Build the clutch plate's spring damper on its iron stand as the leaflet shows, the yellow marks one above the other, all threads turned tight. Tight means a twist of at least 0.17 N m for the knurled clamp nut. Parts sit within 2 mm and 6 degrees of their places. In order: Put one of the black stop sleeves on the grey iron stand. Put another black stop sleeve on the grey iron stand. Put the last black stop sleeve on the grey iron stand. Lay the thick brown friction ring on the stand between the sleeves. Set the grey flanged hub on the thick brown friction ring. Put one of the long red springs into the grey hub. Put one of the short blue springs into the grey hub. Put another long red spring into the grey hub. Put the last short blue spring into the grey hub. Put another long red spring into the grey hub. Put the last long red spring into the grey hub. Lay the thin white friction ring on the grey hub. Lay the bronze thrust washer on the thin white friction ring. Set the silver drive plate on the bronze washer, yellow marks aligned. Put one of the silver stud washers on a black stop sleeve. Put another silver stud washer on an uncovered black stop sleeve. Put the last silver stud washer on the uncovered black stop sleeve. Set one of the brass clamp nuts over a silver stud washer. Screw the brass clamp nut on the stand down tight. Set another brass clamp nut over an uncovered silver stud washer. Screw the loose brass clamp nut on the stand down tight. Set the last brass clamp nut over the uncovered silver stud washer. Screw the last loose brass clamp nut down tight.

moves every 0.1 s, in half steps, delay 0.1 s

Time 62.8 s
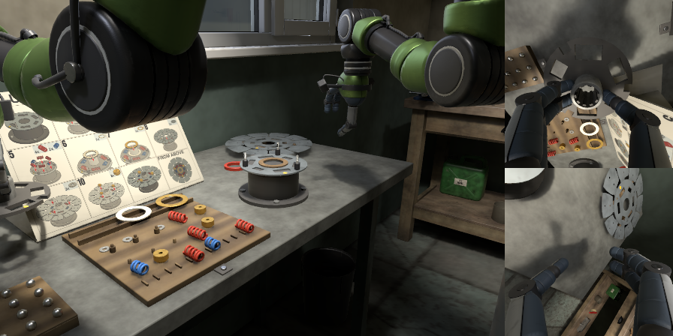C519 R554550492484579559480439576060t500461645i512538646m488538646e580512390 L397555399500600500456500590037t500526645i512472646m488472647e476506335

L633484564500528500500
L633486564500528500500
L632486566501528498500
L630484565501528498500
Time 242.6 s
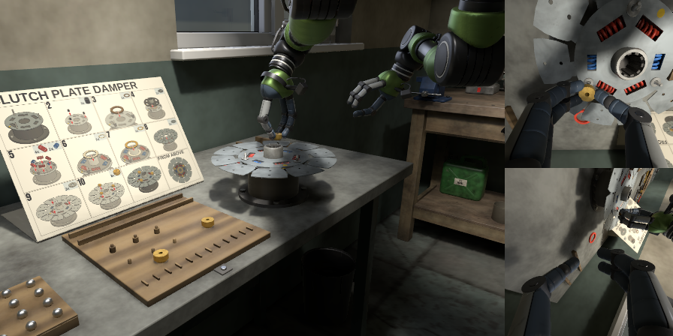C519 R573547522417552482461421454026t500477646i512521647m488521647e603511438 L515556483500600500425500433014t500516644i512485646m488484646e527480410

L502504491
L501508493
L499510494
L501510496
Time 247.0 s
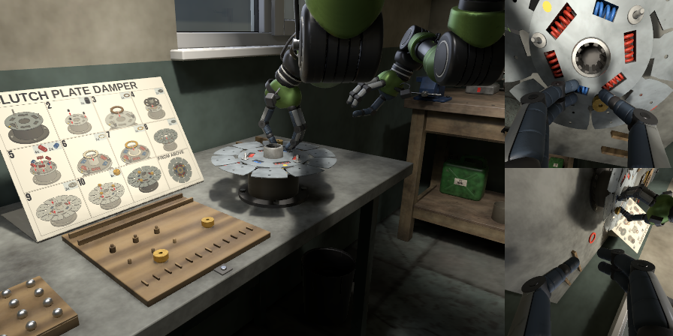C519 R573547522417552481461420454026t500477646i512521647m488521647e603510439 L517561478500600499413500550031t500524645i512477647m488476647e529502382

L568496514
L570498474t500494499
L540500440t500491499
L502500427t500491498
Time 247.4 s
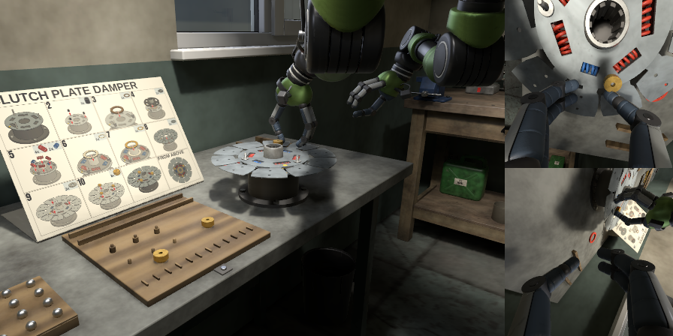C519 R574548522416552481461420454026t500477646i512521647m488521647e603511438 L526560482500600500414500550035t500529646i512477647m488476647e532499387

L460500448t500494499
L438500484t500499500
L443500526t500502500
L466500555
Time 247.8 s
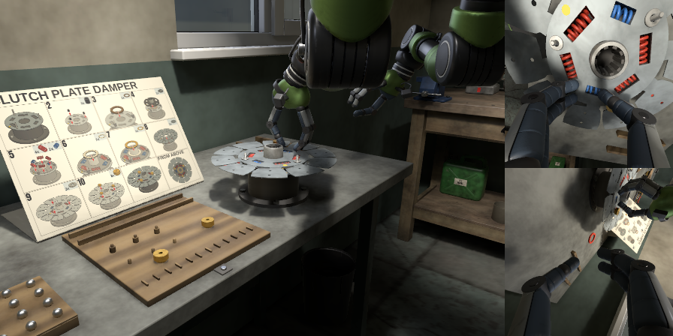C519 R573547521417552481461421454026t500477646i512521647m488521647e603511438 L521560474500600500414500550029t500522645i512477647m488476647e530503379

L508498557
L544496548t500503501
L568496514
L570498474t500494499
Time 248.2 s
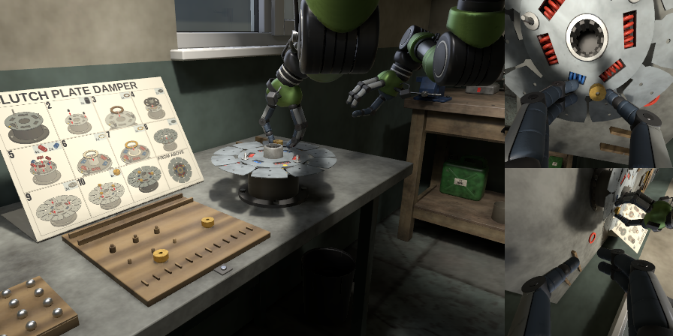C519 R573547522417552481461420454026t500477646i512521647m488521647e603511438 L520560482500600500413500550038t500532647i512477647m488476647e530499386

L542500441t500491499
L502500427t500491498
L460500448t500494499
L437500483t500499500
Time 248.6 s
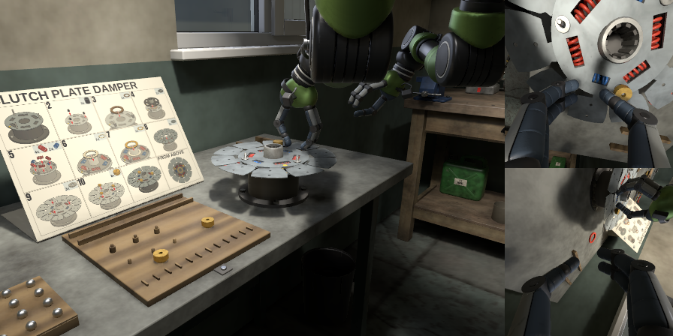C519 R574547522416552481461420454026t500477646i512521647m488521647e603511438 L526560475500600500414500550030t500523645i512477647m488476647e532502381

L443500526t500502500
L468500553
L509498559
L545496546
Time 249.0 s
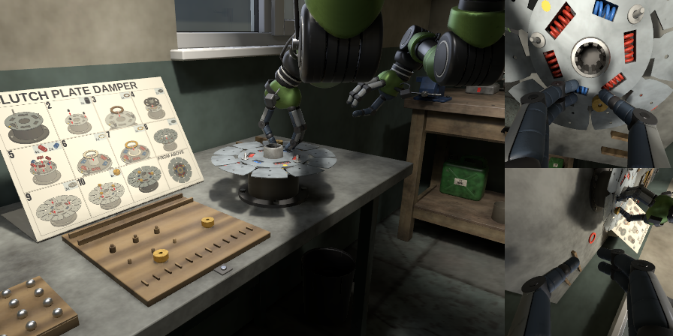C519 R573547522417552481461420454026t500477646i512521647m488521647e603511438 L517561478500600499413500550031t500525645i512477647m488476647e529502382

L570496512t500498500
L568498473t500494499
L540500440t500491499
L501500429t500491499
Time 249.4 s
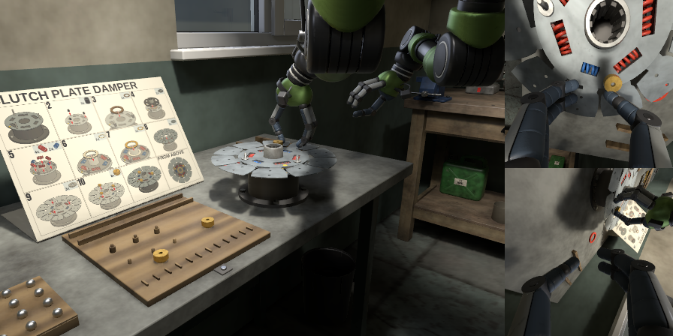C519 R574548522416552481461420454026t500477646i512521647m488521647e603511438 L526560481500600500414500550035t500529646i512477647m488476647e532499387

L460500448t500494499
L438500484t500499500
L444500525t500502500
L468500553
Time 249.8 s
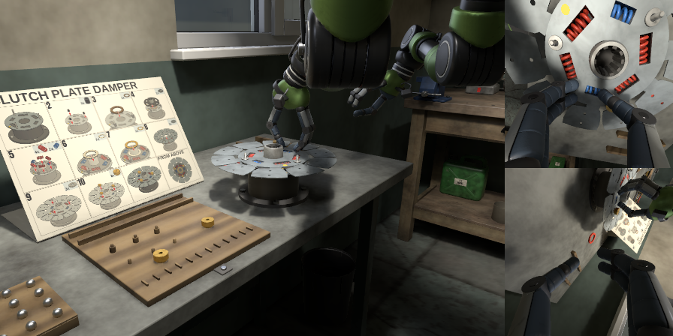C519 R573547521417552481461421454026t500477646i512521647m488521647e603511438 L521560474500600500414500550029t500522645i512477647m488476647e530503379

L508498557
L545496549t500504501
L570496515
L570498474t500494499
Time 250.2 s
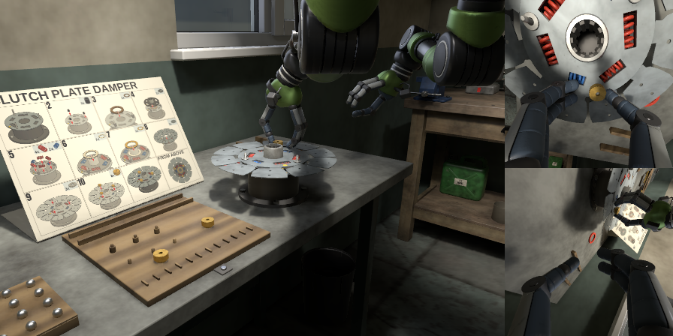C519 R573547522417552481461420454026t500477646i512521647m488521647e603511438 L520561482500600500413500550038t500532647i512477647m488476647e530499387

L541500443t500491498
L502500427t500490498
L460500448t500494499
L438500481t500499500
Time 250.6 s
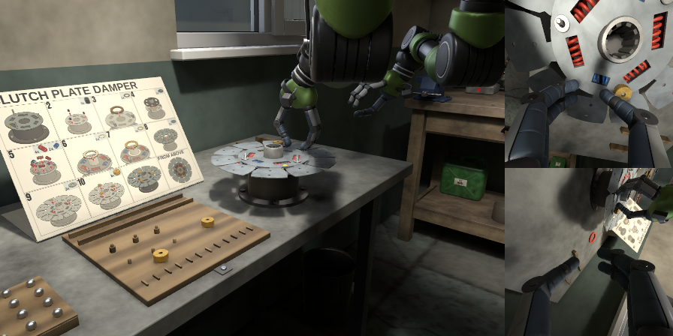C519 R574547522416552481461420454026t500477646i512521647m488521647e603511438 L526560476500600500414500550030t500523645i512477647m488476647e532502381

L443500526t500502501
L463500552
L484498549t500502500
hold
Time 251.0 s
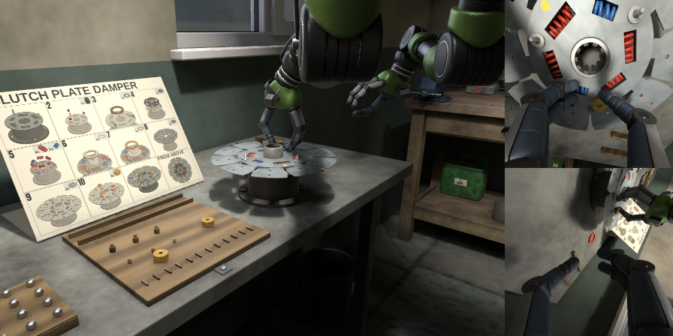C519 R573547522417552481461420454026t500477646i512521647m488521647e603511438 L517561478500600499413500550031t500524646i512477647m488476647e529502382

hold
hold
hold
Lt500497500
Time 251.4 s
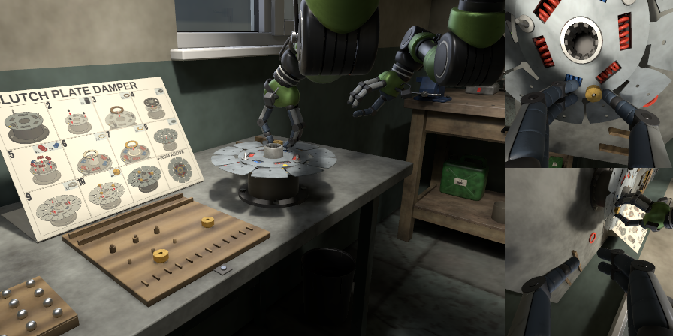C519 R574547522416552481461420454026t500477646i512521647m488521647e603511438 L517561481500600500414500550034t500527646i512477647m488476647e529500386

L514498501
L538498510t500496499
L559498503t500495499
L569498481t500493498
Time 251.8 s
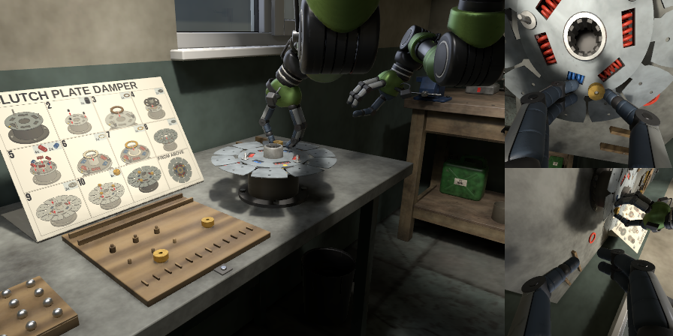C519 R573547522417552481461420454026t500477646i512521647m488521647e603511438 L519561482500600500413500550036t500530646i512477647m488476647e529499386

L555500454t500490498
L519500431t500489498
L477498438
L445498466t500501500
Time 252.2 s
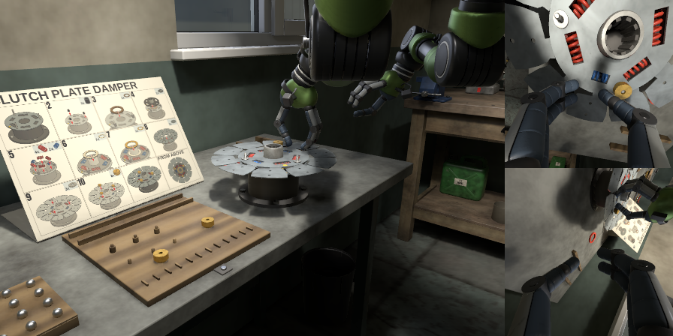C519 R574547522416552481461420454026t500477646i512521647m488521647e603511438 L527560477500600500414500551028t500521645i512477647m488476647e532501382

L438500507t500503501
L452500544t500504501
L487498558
L528498555
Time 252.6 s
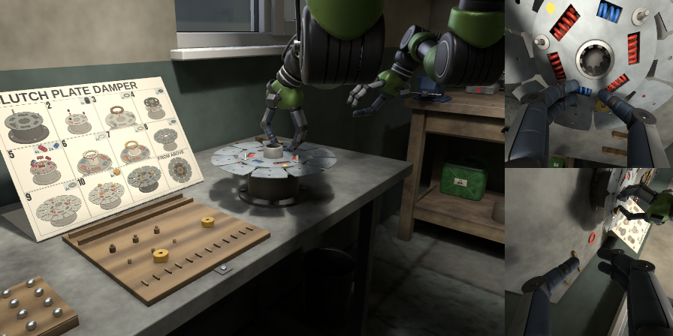C519 R573547521417552481461420454026t500477646i512521647m488521647e603511438 L518561476500600499413500550028t500522645i512477647m488476647e529502381

L559494535t500502500
L573498495t500496499
L558498457t500492499
L522500431t500490498
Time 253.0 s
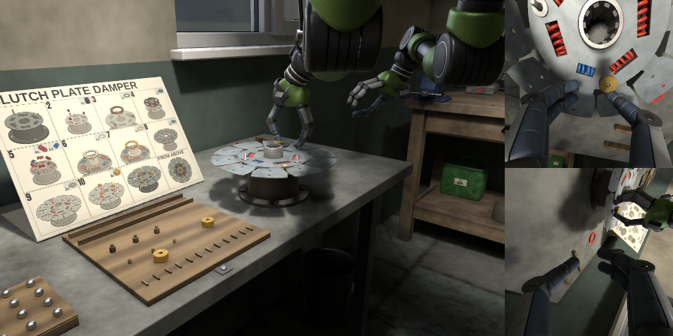C519 R573548522417552481461420454026t500477646i512521647m488521647e603511438 L525560483500600500414500550039t500532647i512477647m488476647e531499387

L478500434t500490498
L446498465t500497499
L438500507t500501500
L452500544
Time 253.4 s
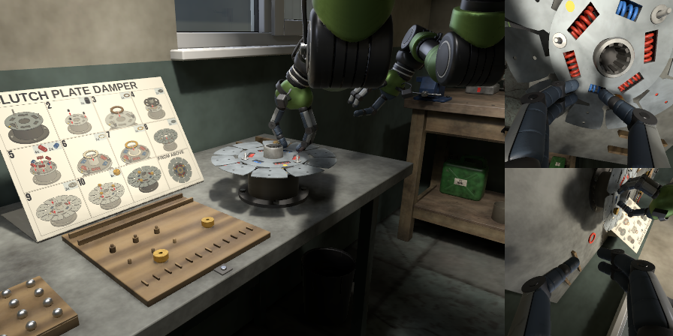C519 R573547521416552482461421454026t500477646i512521647m488521647e603511438 L522560474500600501414500550029t500523645i512477647m488476647e531503379

L471500556
L480498548
L486496540503476500500t500509503
L495496529503434500500t500507502
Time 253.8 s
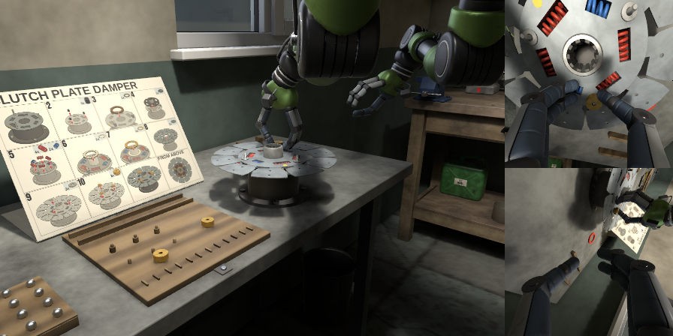C519 R573547521417552481461421453026t500477646i512521647m488521647e603511438 L515561480500600500413500549029t500523645i512477647m488476647e529501384

L497500507500390500500t500503501
L500498497502362501500t500499500
L499496492502352501500
L499494492500348500500
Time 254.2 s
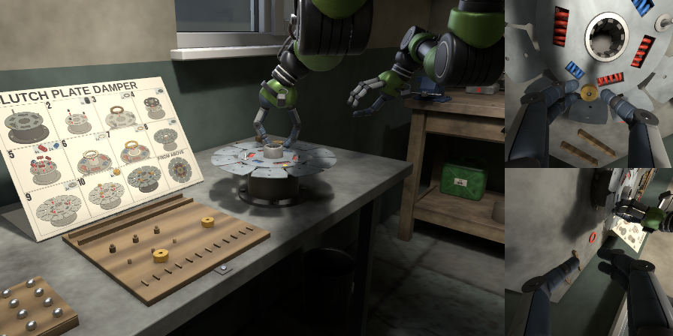C519 R574548522416552481461420454026t500477646i512521647m488521647e603511438 L516561483501600500400501495032t500526646i512477647m488476647e529494396

L498494493499372502500
L497494495498418503500
L498496496498460503500
hold
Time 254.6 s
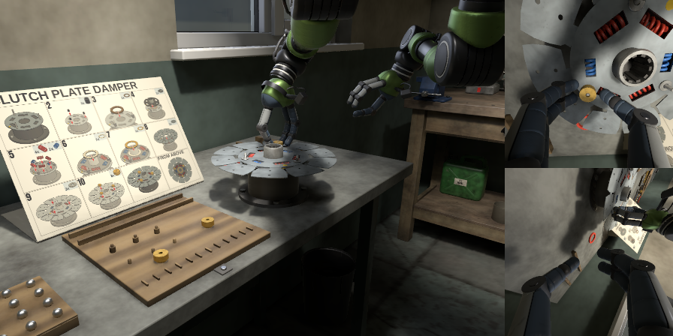C519 R573547522417552481461420454026t500477646i512521647m488521647e603511438 L515561482500600500423500436031t500525646i512477647m488476647e528481409

hold
hold
L499498494t500495500i500504500m500505500
Li500505500m500506500
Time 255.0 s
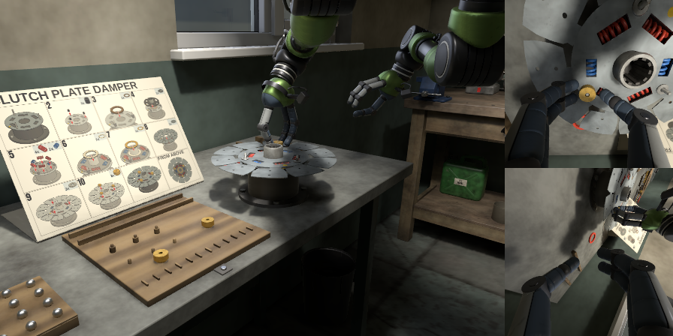C519 R573547522416552481461420454026t500477646i512521647m488521647e603511438 L515561482499600500426499433031t500524646i512477647m488476647e528479411

Lt500495500i500505500m500506500
Lt500495500i500505500m500506500
Lt500495500i500505500m500506500
Lt500495500i500505500m500501500
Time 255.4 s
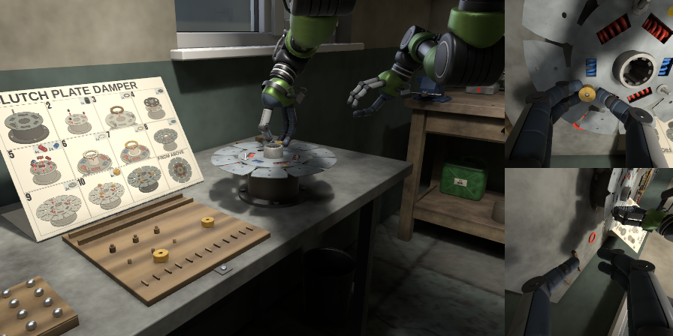C519 R573547522417552481461420454026t500477646i512521647m488521647e603511438 L515561482499600500425499433018t500518646i512483647m488483647e528479411

Lt500496498i500503499m500504498
R500498497 Lt500487494i500509496m500511495
Lt500480490i500516493m500518493
Lt500478489i500517492m500519492
L501496496501504498500i500517493m500519492
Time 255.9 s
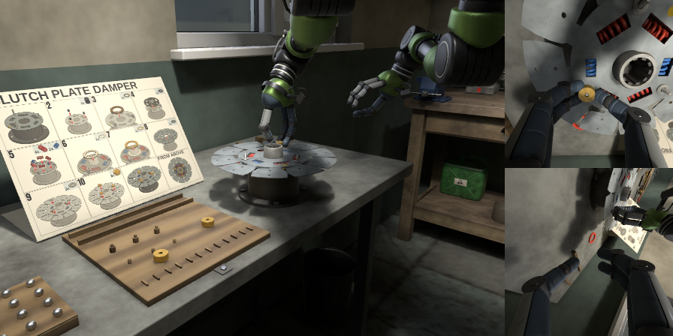C519 R573547522417552481461420454026t500477646i512521647m488521647e603511438 L515561482499600500425499433014t500515645i512485646m488484646e528479411

L500496497501522498500
L500496497500542500500
L501496498500558500500
L501496498500566500500
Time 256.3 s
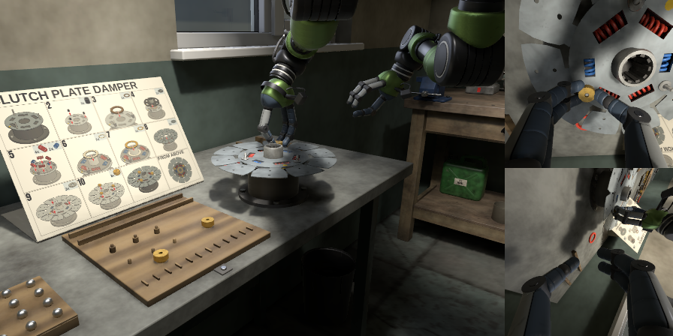C519 R573547522417552481461420454026t500477646i512521647m488521647e603511438 L515561482500600500420500440013t500515644i512485646m488485646e528482409

L501496498500570500500
L501496498502568501500
L502496497502558501500
L501496496502544501500
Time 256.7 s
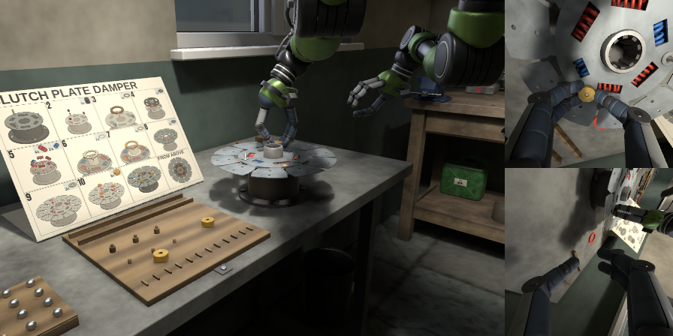C519 R573547522417552481461420454026t500477646i512521647m488521647e603511438 L515561482500600500404500472013t500515644i512485646m488485646e529488402

L501496496502532501500
L501496496500526500500
L502496497500524500500
L501496496500526500500
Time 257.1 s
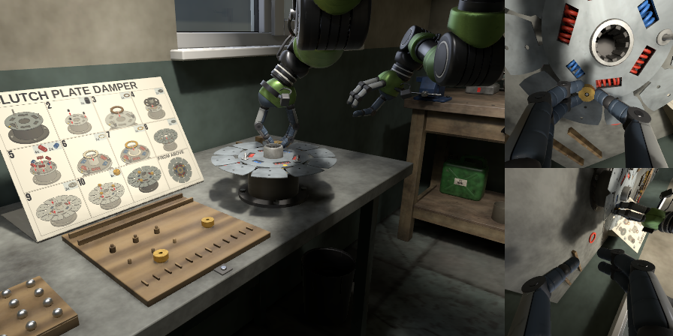C519 R573547522417552481461420454026t500477646i512521647m488521647e603511438 L515561482500600501400500493013t500515644i512485646m488485646e529492397

L502496494500526500500
L502496494500526500500
L502496494500524500500
L501498496500498500500
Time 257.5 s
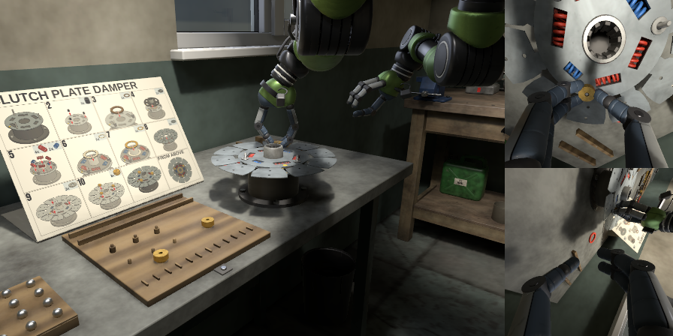C519 R573547522417552481461420454026t500477646i512521647m488521647e603511438 L515561483500600500400500506013t500515644i512485646m488485646e529494395

hold
hold
Lt500480490i500518492m500517493
hold
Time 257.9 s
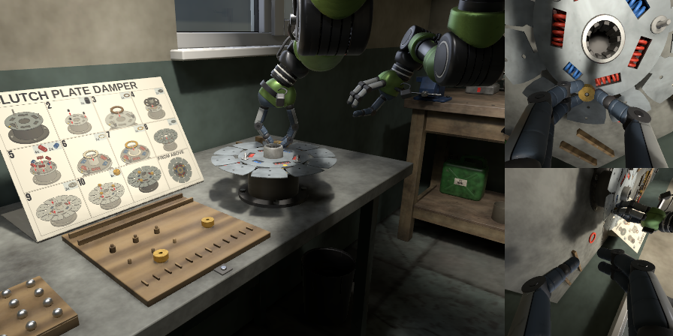C519 R573547522417552481461420454026t500477646i512521647m488521647e603511438 L515561483500600500400500505013t500515644i512485646m488485646e529494395

Lt500484493i500515494m500514495
Lt500494498i500506498m500505498
Lt500501500i500499500m500499500
Lt500502500i500498500m500498500
Lt500503500i500497500m500497500
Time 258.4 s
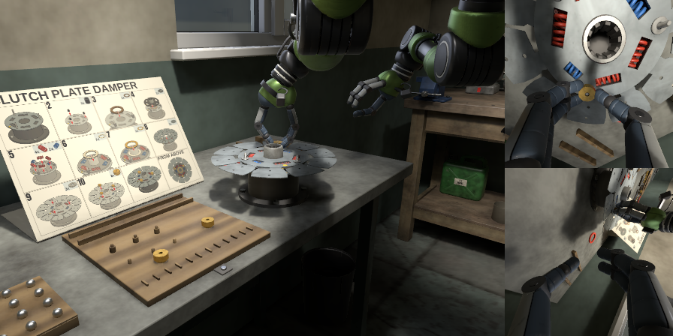C519 R573547522417552481461420454026t500477646i512521647m488521647e603511438 L515561483500600500400500504016t500517645i512483647m488484647e529493396

Lt500503500i500496500m500496500
Lt500508500i500493500m500492500
Lt500506500m500492500
Lm500495500
